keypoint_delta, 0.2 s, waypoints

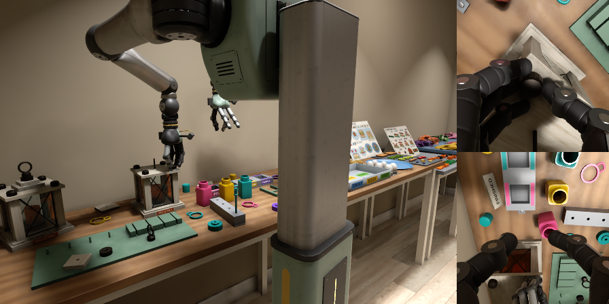R -40 102 1161, 0 100 -1, 61 -1 -79, 29, tips 0 -24 145, 23 102 129, 0 23 146, -23 101 131. L -233 236 1026, 0 100 0, -29 0 -96, 19, tips 0 17 145, 23 -10 144, 0 -20 147, -23 -9 144. Base. Camera 426, 0 18 98, 100 2 0

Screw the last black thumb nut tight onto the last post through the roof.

R500500500497500504502500497t500499500i500499500m500500500r500503497 L500500502493500519505500478t500495498i500497501m500510497r500497501 B500500500
